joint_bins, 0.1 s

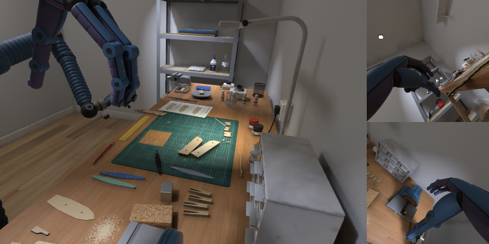R joints 112 30 -70 84 -111 95 -130, 854 -118 417, 0 0 -100, 100 0 0, 116, tips 15 -27 139, 23 111 142, 6 111 142, -11 111 137. L joints 44 108 -82 129 -30 -98 135, 423 802 50, 49 77 -42, -21 -36 -91, 39, tips 15 -15 144, 23 -69 142, 6 -69 142, -9 -31 70. Torso joints 222. Camera 1058 -362 499, -23 89 -40, 96 27 4

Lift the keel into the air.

128 128 128 128 128 128 128 255 128 128 128 128 128 128 128 128 128 128 128 128 125 127 123 124 111 125 139 84 128 127 128 128 128 128 128 128 128 128 128 128 128
